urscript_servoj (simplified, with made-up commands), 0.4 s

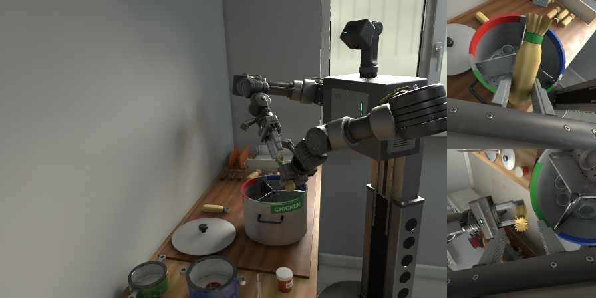R joints 100 26 -90 118 -45 7 8, 451 35 342, 0 71 -71, 0 -71 -71, 54. L joints 109 46 -123 123 -23 12 -101, 451 119 257, 0 -71 -71, -100 0 0, 32. Torso joints 847. Base. Camera 887 1012 709, -23 -92 -31, -96 26 -9
right: servoj([1.7530, 0.4604, -1.5642, 2.0540, -0.7813, 0.1138, 0.1452])
right: rq_move(129)
left: servoj([1.9091, 0.7999, -2.1469, 2.1485, -0.4028, 0.2146, -1.7608])
left: rq_move(180)
set_torso([0.847])
set_base([0.000, 0.000, 0.0000])

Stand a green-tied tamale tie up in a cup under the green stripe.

right: servoj([1.7137, 0.3987, -1.5892, 2.0261, -0.7619, 0.0546, 0.1327])
left: servoj([1.9093, 0.8008, -2.1467, 2.1482, -0.4026, 0.2157, -1.7601])
left: rq_move(188)
set_base([0.000, 0.000, 0.0001])
